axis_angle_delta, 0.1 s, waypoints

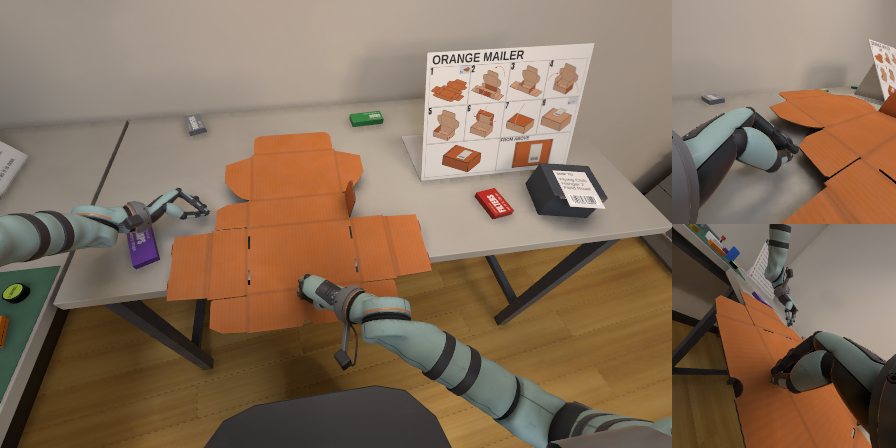R 369 6 7, 32 30 -90, 66 61 44, 0, tips 12 35 104, 18 42 105, 3 41 105. L 592 217 37, -4 -78 -62, -97 18 -16, 0, tips 9 -38 101, 19 -38 104, 3 -44 107. Base. Head -8 49. Camera 111 -11 586, 59 -10 -80, -15 -99 1

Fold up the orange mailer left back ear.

right position: 0.3 -0.1 -0.8; rotation: -0.87 -0.40 0.27 0.1; thumb: 0.0 0.7 -0.3; index: 0.0 -0.5 -0.2; middle: 0.0 -0.3 -0.1
left position: -0.1 -0.4 -1.7; rotation: -0.48 0.70 -0.53 6.2; thumb: 0.1 0.1 0.1; index: 0.1 -0.2 0.1; middle: 0.0 0.2 -0.1
base: 0.0 0.0 0.0
head: 0.3 -0.1
